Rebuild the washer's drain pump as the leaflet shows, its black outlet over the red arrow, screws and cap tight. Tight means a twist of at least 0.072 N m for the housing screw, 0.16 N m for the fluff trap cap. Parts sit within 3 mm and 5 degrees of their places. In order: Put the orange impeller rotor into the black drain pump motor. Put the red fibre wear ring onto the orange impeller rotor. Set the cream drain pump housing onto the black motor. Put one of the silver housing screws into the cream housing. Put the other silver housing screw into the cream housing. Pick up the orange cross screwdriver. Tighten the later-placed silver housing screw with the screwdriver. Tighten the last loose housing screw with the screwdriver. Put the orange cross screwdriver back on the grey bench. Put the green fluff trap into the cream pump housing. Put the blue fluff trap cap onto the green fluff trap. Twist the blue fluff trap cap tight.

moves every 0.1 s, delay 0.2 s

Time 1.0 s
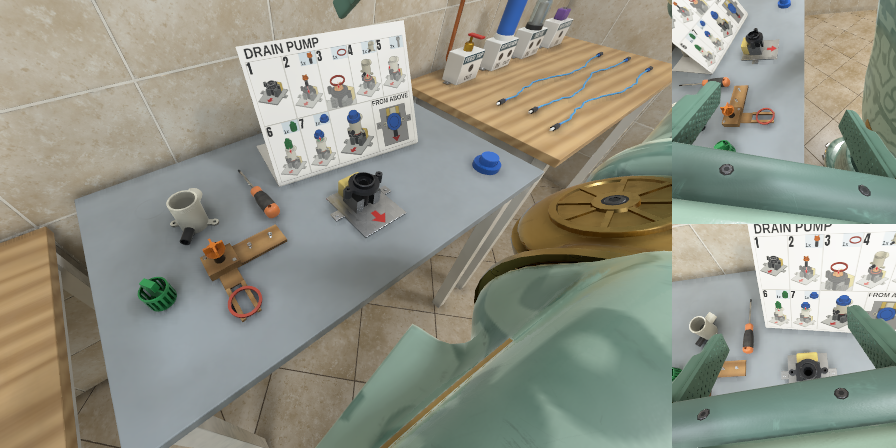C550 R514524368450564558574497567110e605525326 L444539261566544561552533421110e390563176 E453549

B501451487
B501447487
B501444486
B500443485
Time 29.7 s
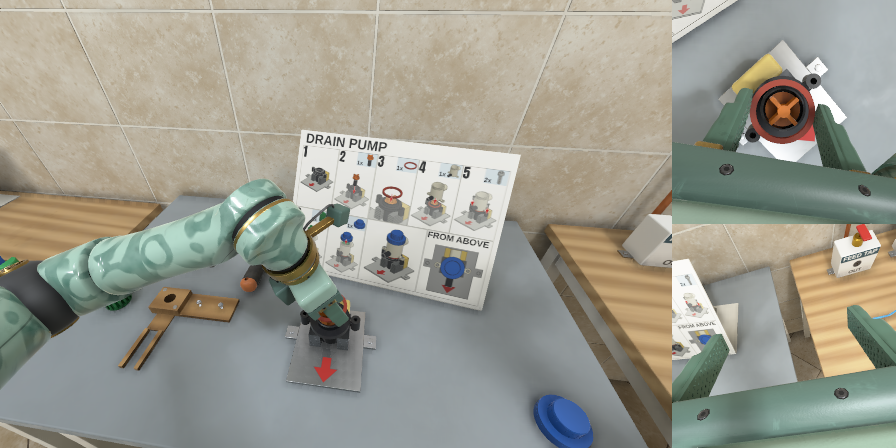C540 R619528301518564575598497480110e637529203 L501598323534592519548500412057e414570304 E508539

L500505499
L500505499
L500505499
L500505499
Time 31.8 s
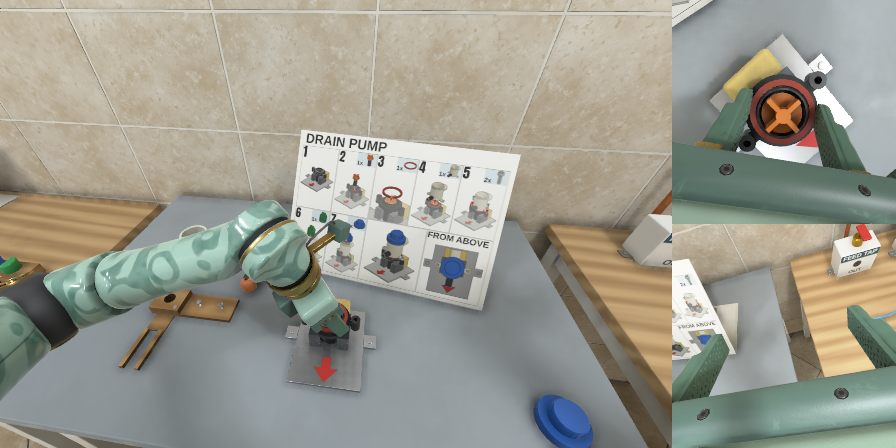C540 R619528301518564575598497479110e637529203 L502604323534592518548500412071e414574303 E508539

L499494500
L500483500
L494475504500499500514
L481475513500496500500
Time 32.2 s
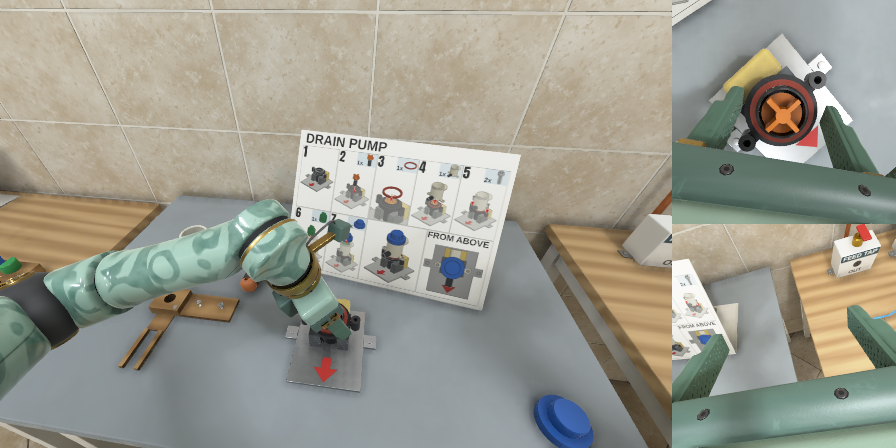C540 R619528301518564575598497479110e637529203 L502601323534592518548500412072e414572303 E508539

L467482521501493500500
L459491527501491499500
L455498529501490499500
L454500530501490500500
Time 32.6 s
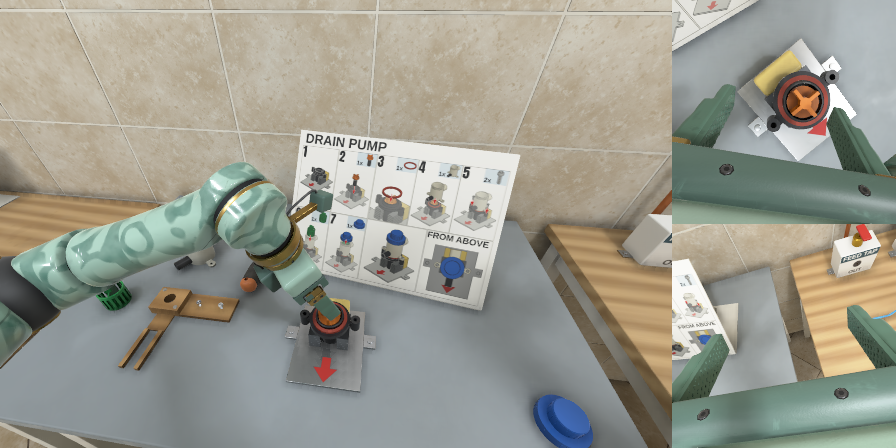C540 R619528301518564575598497480110e637529203 L491593330533592522554501416086e405566301 E508539

L454500530501490500500
L454500530501490499500
L454500529501490499500
L454500530501490500500e485499486
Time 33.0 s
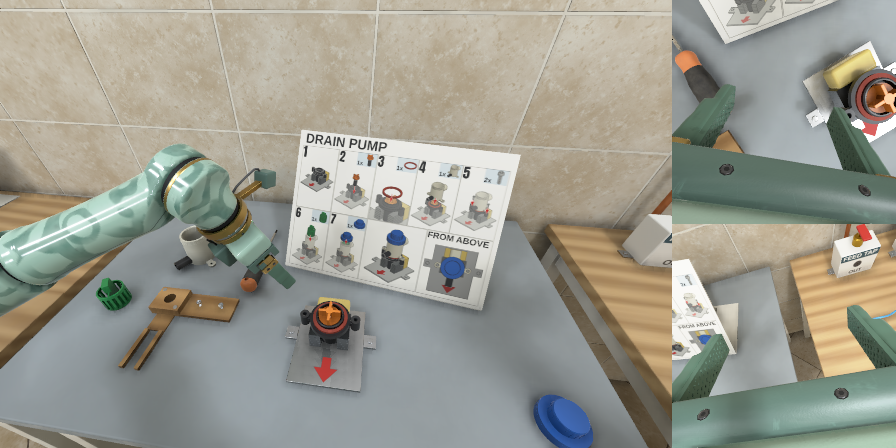C540 R619528301518564575598497480110e637529203 L471593343530591527566500425086e393564293 E508539

L455500530501490500500
L455501529501490500500
L454500530501489500500
L454500529501490500500
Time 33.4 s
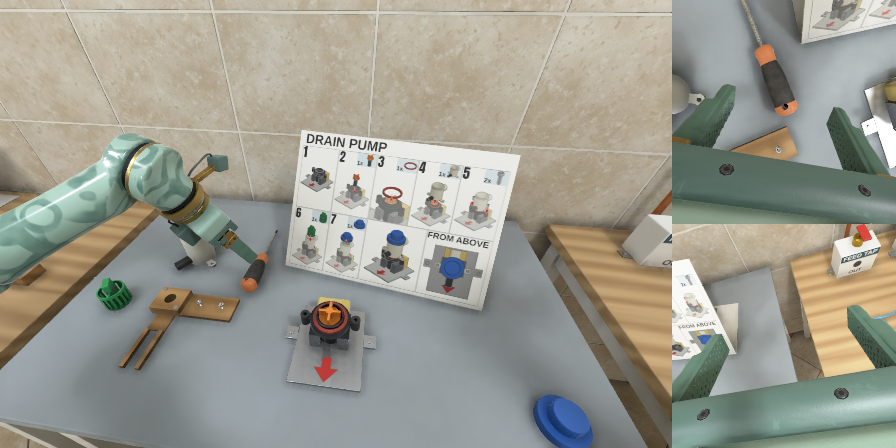C540 R619528301518564575598497480110e637529203 L451594357527591532577500436086e387563288 E508539

L455500529502490499500
L456500529502490499500
L463504524501491500500
L478511514501494500500
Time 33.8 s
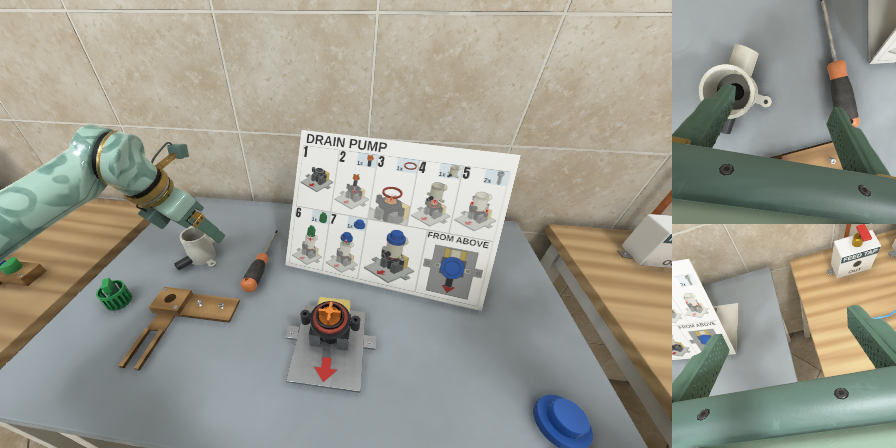C540 R619528301518564575598497480110e637529203 L428594371523590538587499450086e385562287 E508539

L491513506501497500500
L498507502
hold
L501500499
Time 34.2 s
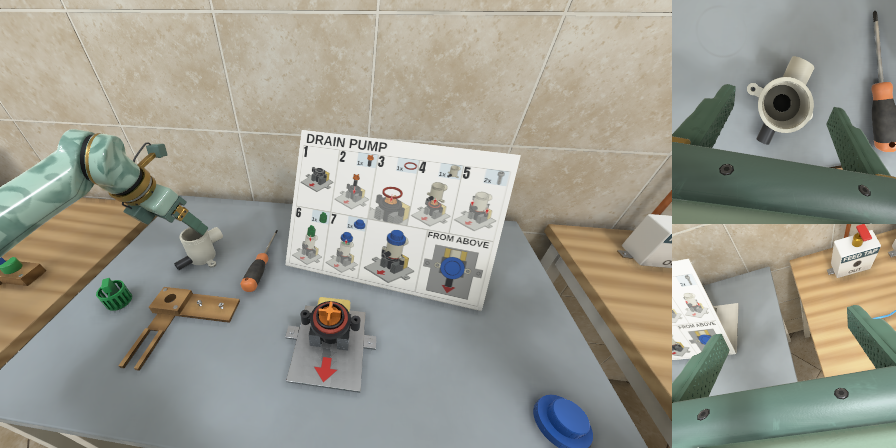C540 R619528301518564575598497480110e637529203 L422598376521589540589499455086e386563287 E508539

hold
L501503499500499500500
L504510497
L505516497501499501500
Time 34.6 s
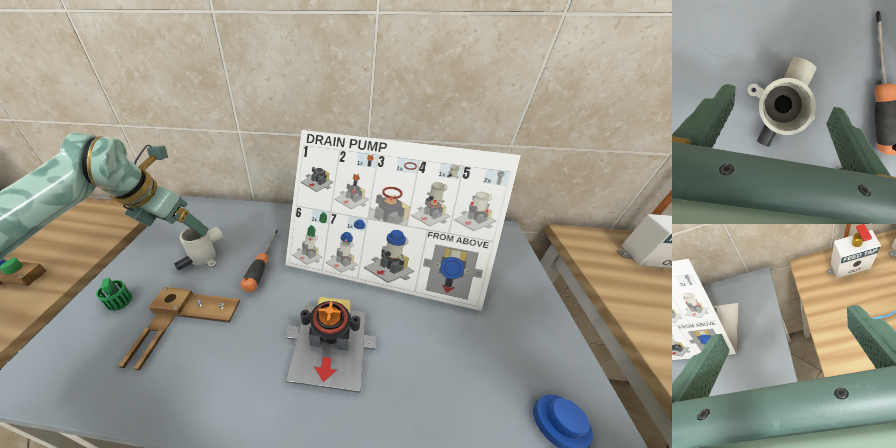C540 R619528301518564575598497479110e637529203 L422598376520589540590500456086e386563287 E508539

L503516498
L501513499500500500500
hold
hold
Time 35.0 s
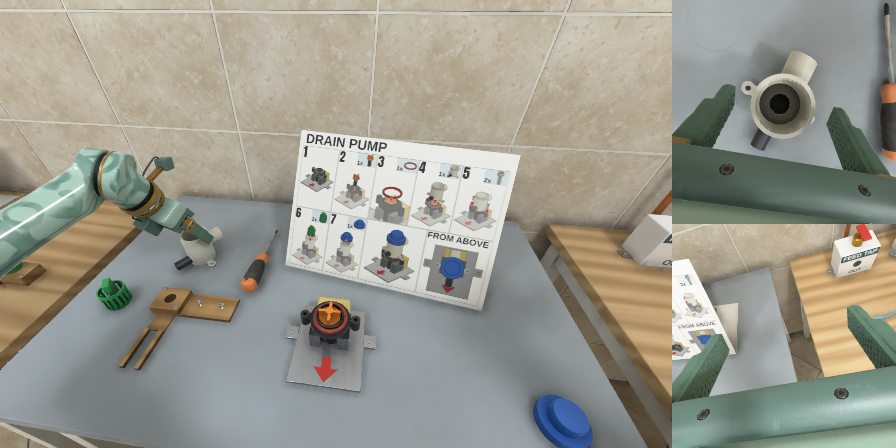C540 R619528301518564575598497480110e637529203 L424605375519589541590500457086e386566285 E508539

L500499499500500500460
L500499499500500500460
L500499500500500500460
hold
hold
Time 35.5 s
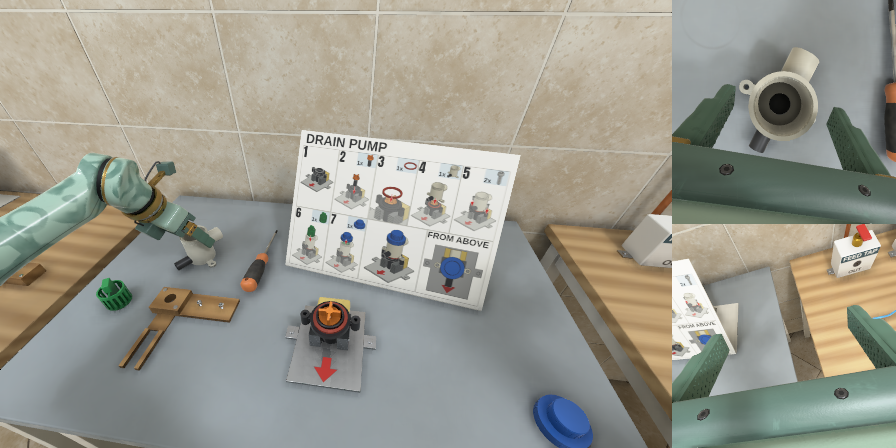C540 R619528301518564575598497480110e637529203 L424606375519589541590500457086e386566286 E508539

L500500499500500500460
L500500499500500500490
L500500499500500500490
L500500500500500500490
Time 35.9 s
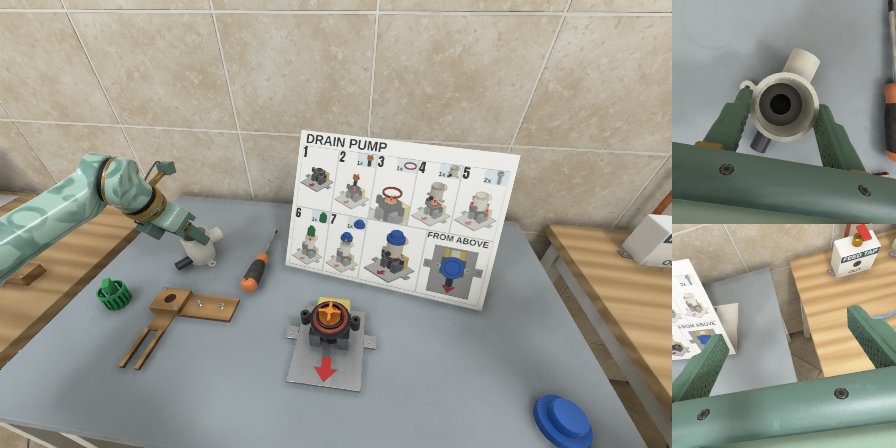C540 R619528301518564575598497480110e637529203 L424606375519589541590500457056e386566286 E508539

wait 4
L502490498
L506481495500499500500
L518479487501496500500
L531482479500494500500
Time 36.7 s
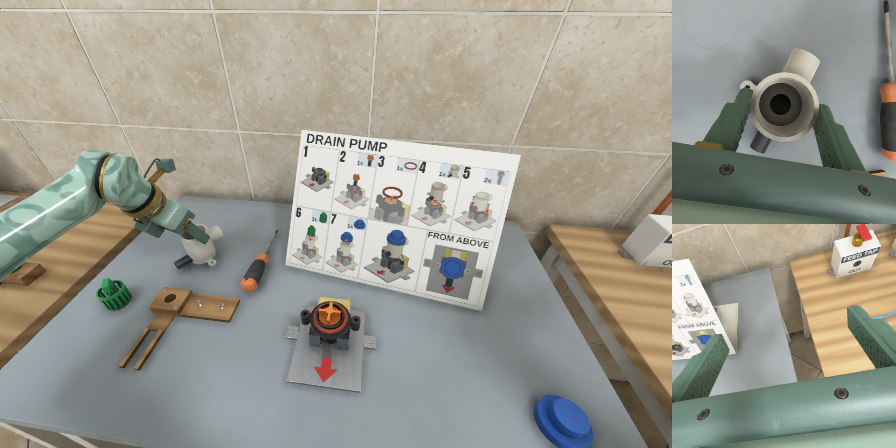C540 R619528301518564575598497479110e637529203 L426601373519589541591500458056e386565285 E508539

L537484475500493500500
L539485474500492499500
L539486473500492499500
L540486473500492500500
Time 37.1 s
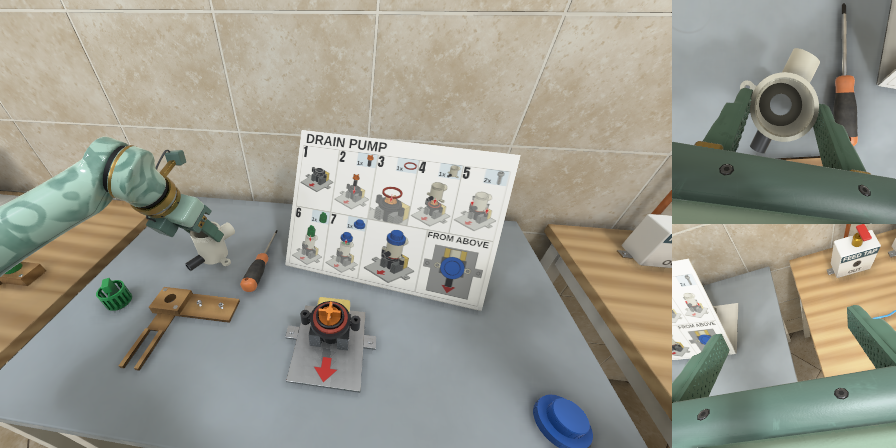C540 R619528301518564575598497479110e637529203 L442594362514589544595500469056e386564286 E508539

L540485474500492500500e513492517
L540485474499493499500e514483519
L539486473499493499500e516476521
L538486473500492500500e520472523
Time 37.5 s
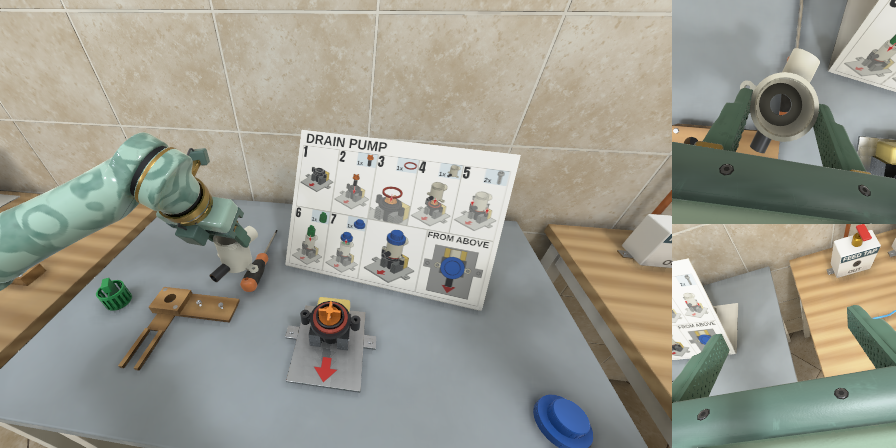C540 R619528301518564575598497479110e637529203 L457589352509589545598500479056e391560293 E508539

L539486473500492500500e525470524
L539485473500492500500e529468523
L538486473500493500500e535466522
L539486473499493499500e538464519
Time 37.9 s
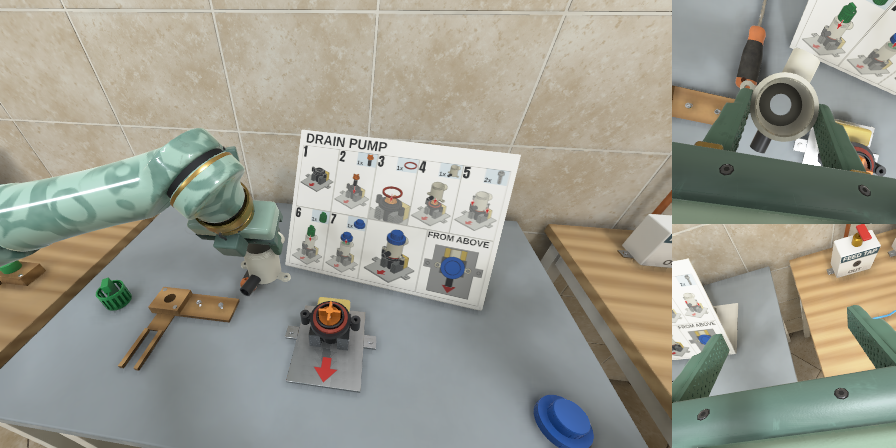C540 R619528301518564575598497479110e637529203 L474583340503589546600500492056e402546303 E508539

L539486474499492499500e542464516
L538487473500492500500e545472514
L536494474500492500500e547478510
L532503478500493499500e542488507
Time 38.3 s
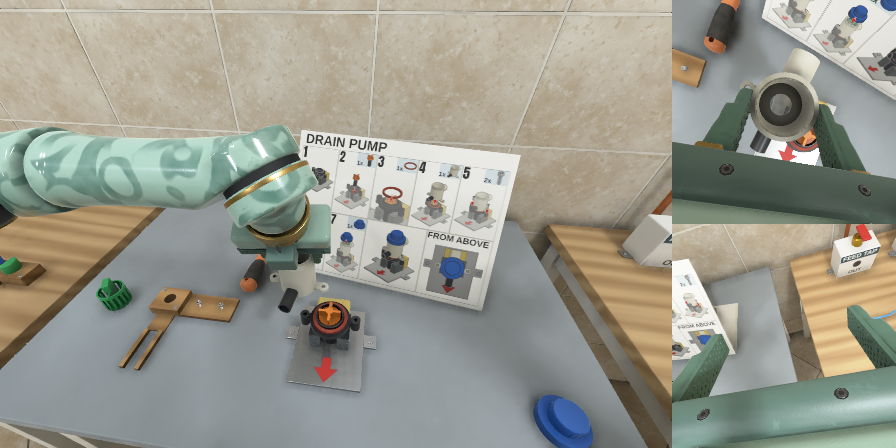C540 R619528301518564575598497479110e637529204 L493577326497589546600500505056e420532311 E508539

L519512486500495499500e525501505
L506516495500497500500e511506503
L501510499e502502501
L500503499
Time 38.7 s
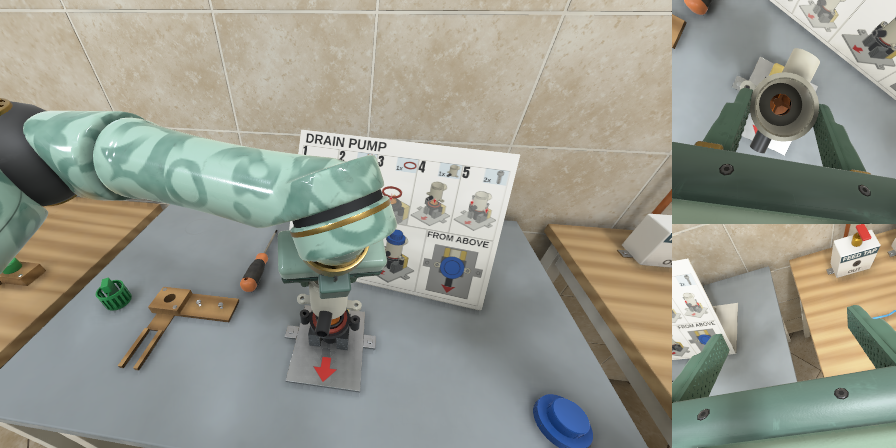C540 R619528301518564575598497479110e637529204 L500581322494589546599500512056e433529313 E508539

hold
hold
hold
hold
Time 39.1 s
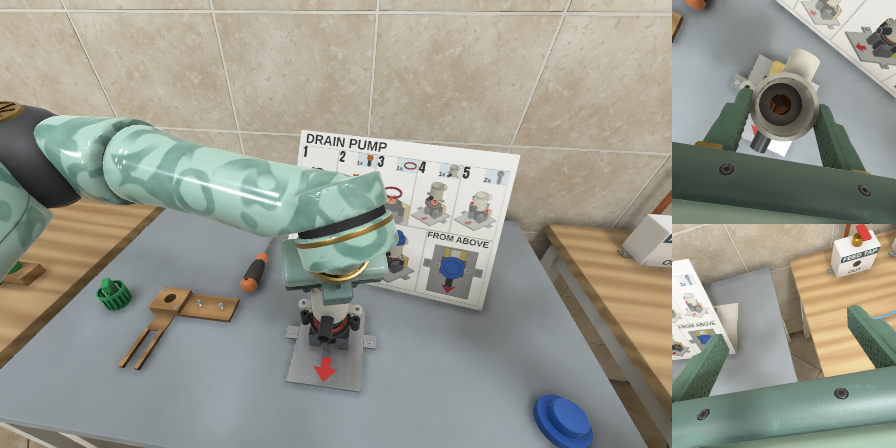C540 R619528301518564575598497479110e637529204 L500583322494589545599500512056e433530313 E508539

L499499499
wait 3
L500500500
L500502501499500499500
L499504502
L499505502499499500500
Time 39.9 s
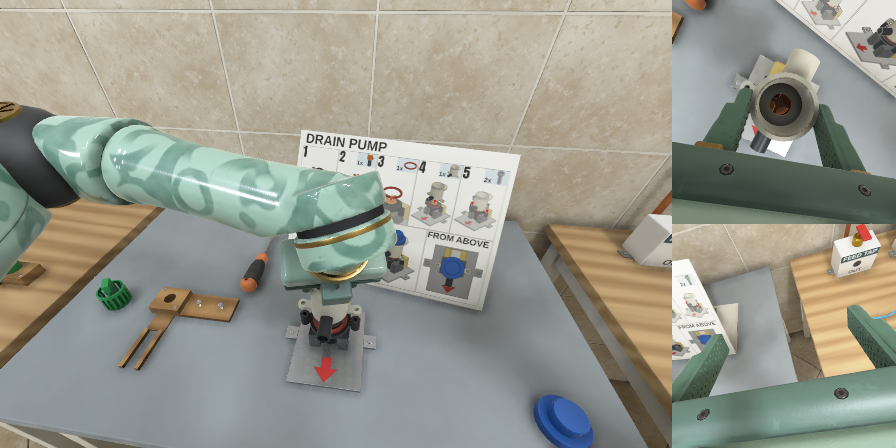C540 R619528301518564575598497479110e637529204 L500583322494589545599500512056e433530313 E508539

L500505501
L500504499
L500504499
L500505499
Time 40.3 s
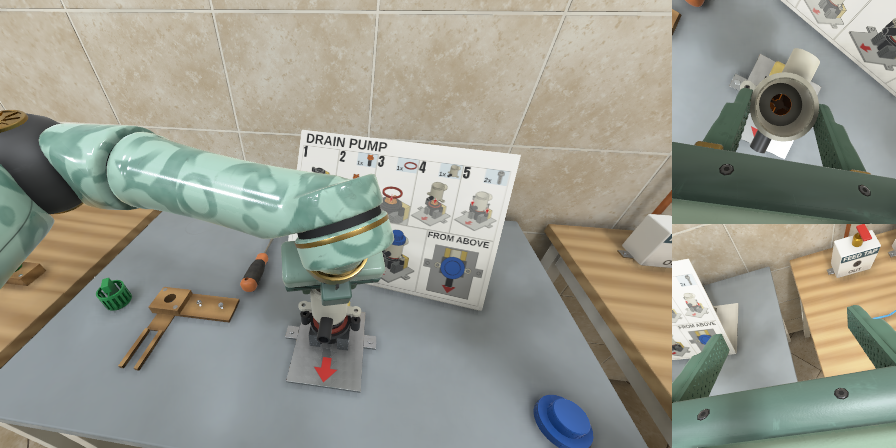C540 R619528301518564575598497479110e637529204 L500585323494590544599500513056e432532313 E508539

L500505500e500500500
L500505500e499498500
L500505499e500499500
L499505499e500499500
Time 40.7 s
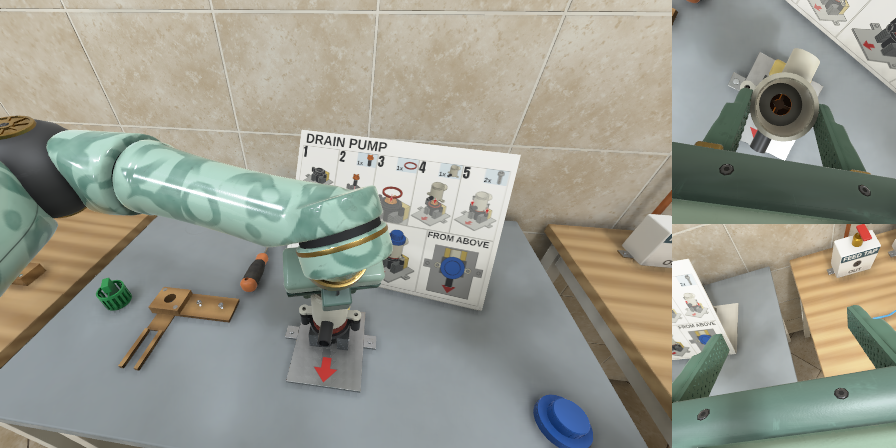C540 R619528301518564575598497480110e637529203 L500588323494590544599500513056e433532313 E508539

L499504499e500499500
L500503499
L500503500
hold
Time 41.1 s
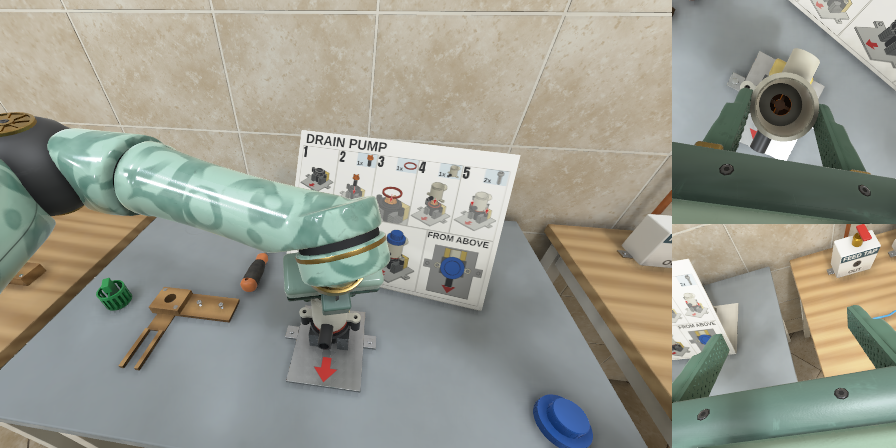C540 R619528301518564575598497479110e637529204 L500589323494589545599500513056e433532314 E508539

hold
L500500500500500500500
hold
hold
hold
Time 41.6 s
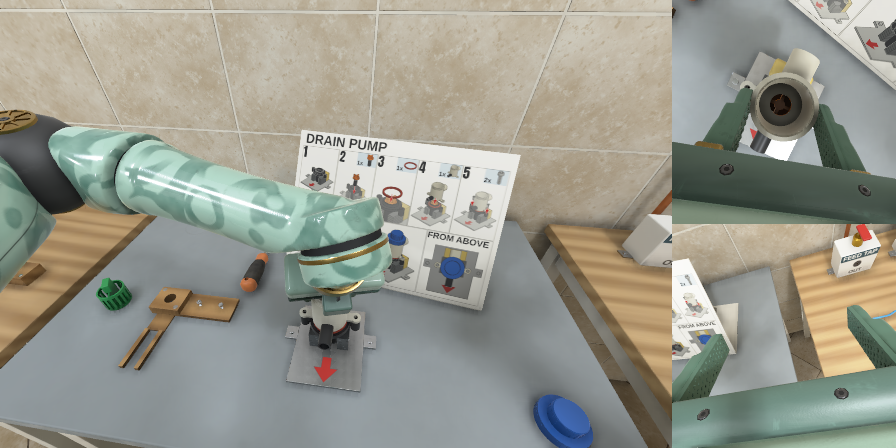C540 R619528301518564575598497480110e637529204 L500589322494589544599500513056e433532313 E508539

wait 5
L500500500500500500519
hold
hold
hold
L499494499
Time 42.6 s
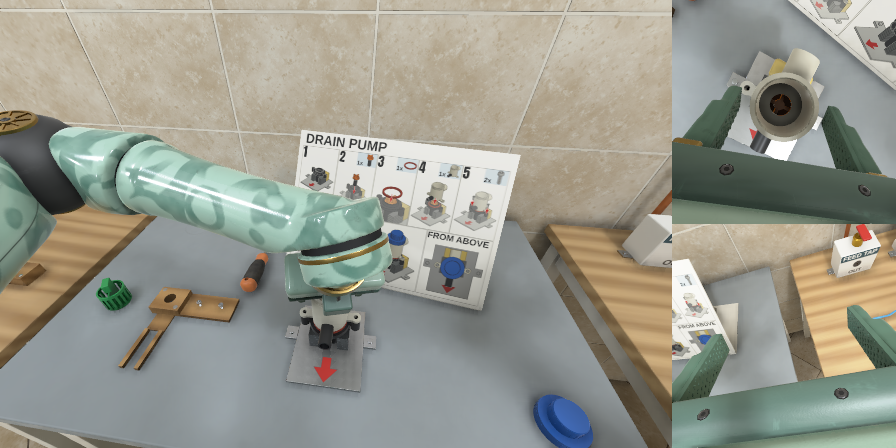C540 R619528301518564575598497479110e637529204 L500589323494589544599500513075e433532313 E508539

L499485499499500499500
L493474501498496498460
L484466504497489497460
L472473507496480495469
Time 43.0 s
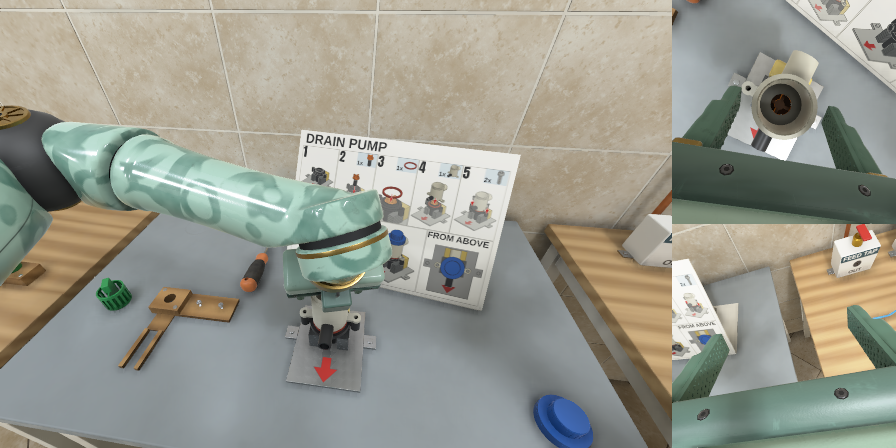C540 R619528301518564575598497479110e637529204 L500585322494590543599500514074e431528313 E508539

L460493510494471493500
L453509512492466492500
L451515512492464491500
L452517510493464491500
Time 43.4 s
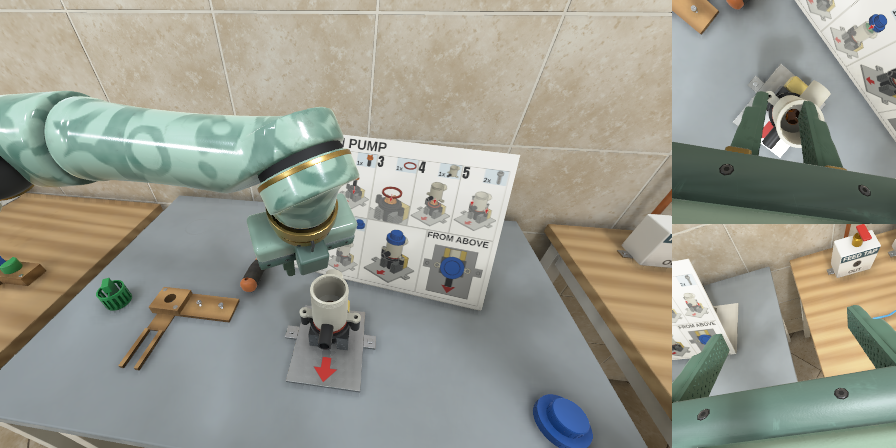C540 R619528301518564575598497480110e637529204 L486577326490594533588493547030e417529309 E508539

L453517510493465492500
L454518511492465492500
L455520511492465492500
L458525510493468492500
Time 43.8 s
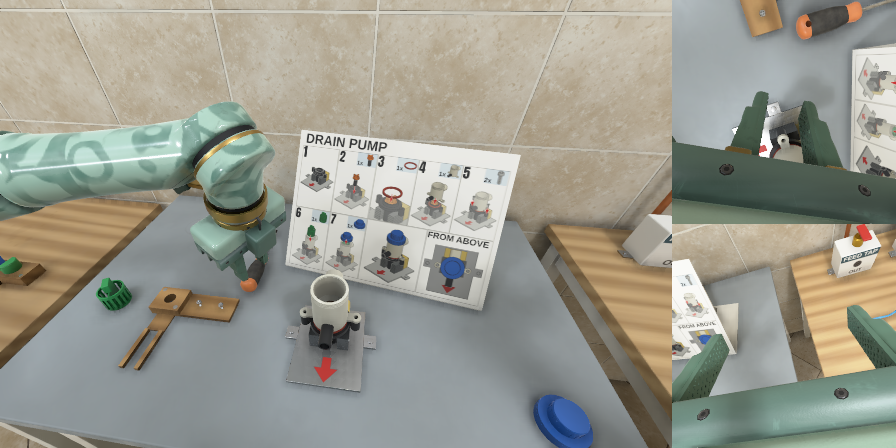C540 R619528301518564575598497480110e637529204 L465585331490598516549491587030e399540302 E508539

L463531509495472493500
L471538507496477495500
L481543504497485497500
L490539502499492498500
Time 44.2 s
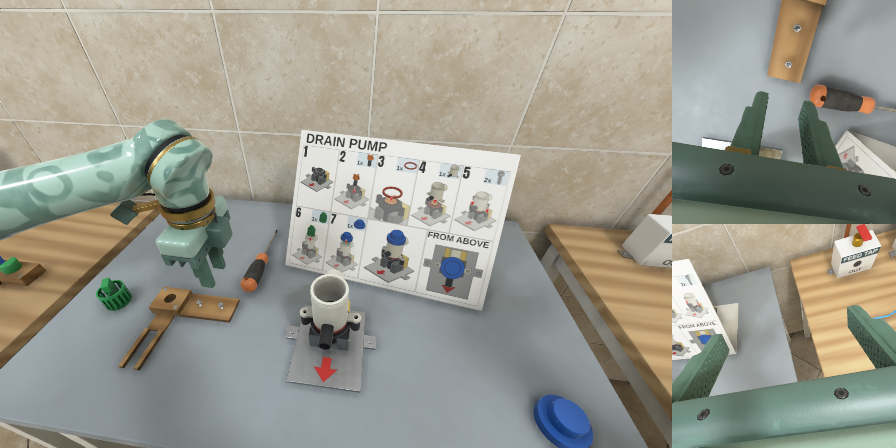C540 R619528301518564575598497480110e638529204 L446600336499600501500499600030e388550293 E508539

L496530500
L500518500500500500500
L501507500
hold
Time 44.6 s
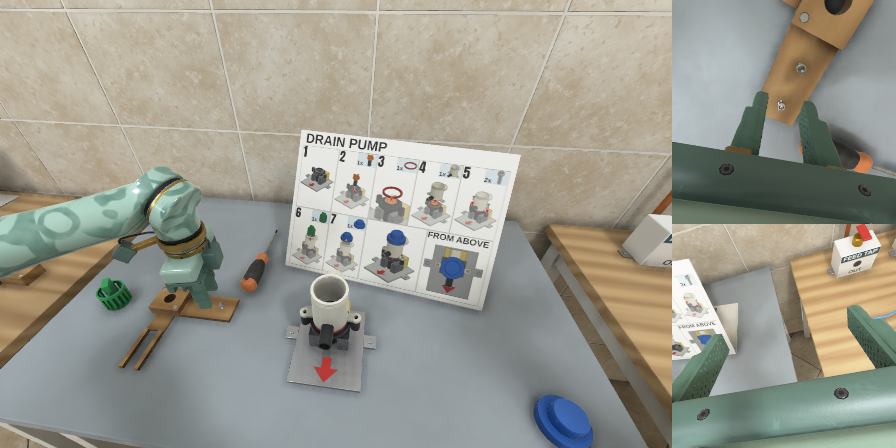C540 R619528301518564575598497480110e637529204 L444614337501600500493500600030e388557291 E508539

L500499499
hold
hold
L505503500
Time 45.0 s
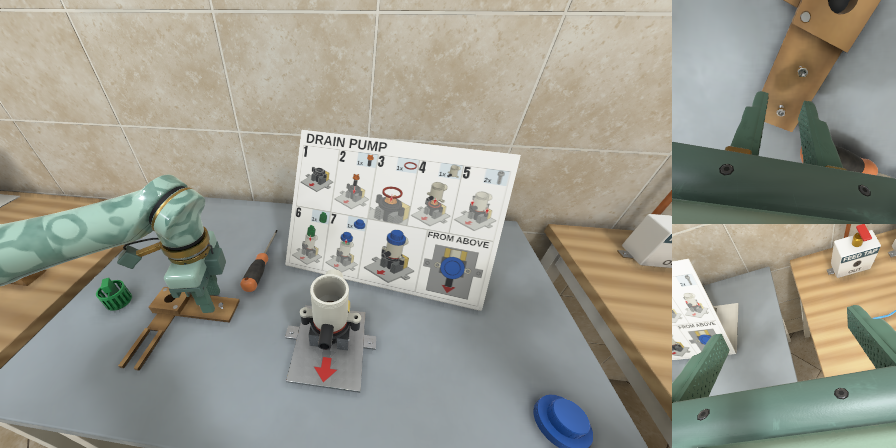C540 R619528301518564575598497479110e637529204 L444614337501600500493500600030e388557291 E508539

L509506500
L507509500501500501500
L504509501
L502506500
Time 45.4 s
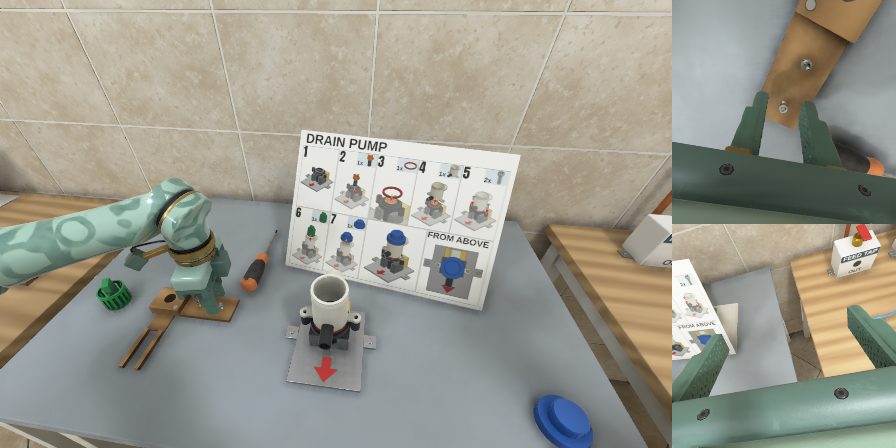C540 R619528301518564575598497479110e637529203 L446616337500600500493500600030e389558292 E508539

hold
hold
L499499500500500500470
hold
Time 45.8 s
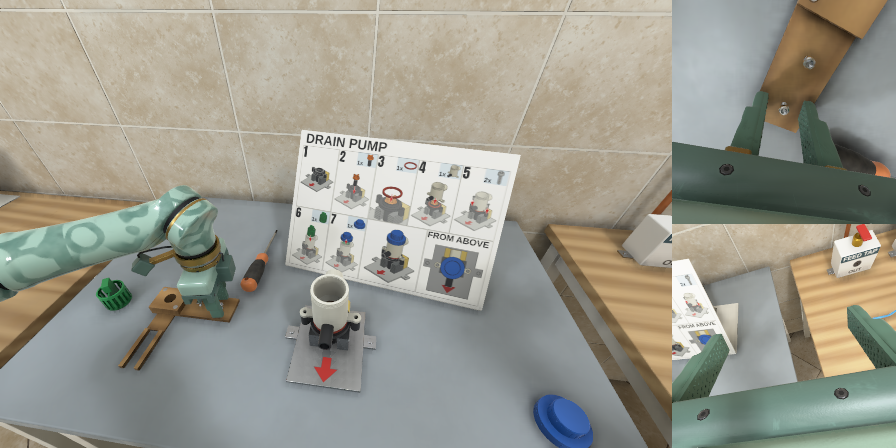C540 R619528301518564575598497479110e637529204 L447618337500600501493499600030e390559292 E508539

hold
hold
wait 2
L501489499
L503478499
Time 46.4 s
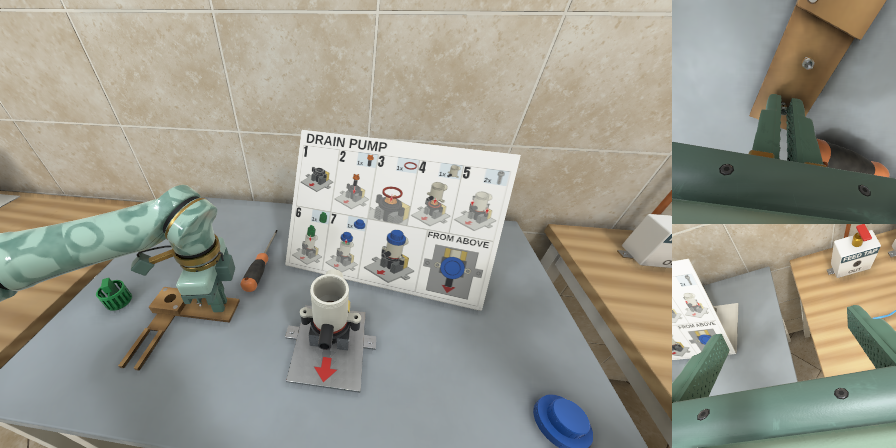C540 R619528301518564575598497479110e637529204 L447618337500600501493499600008e390559292 E508539

L515473495500502500500
L530474490499505500500
L540478488499506500500
L544482487500506499500
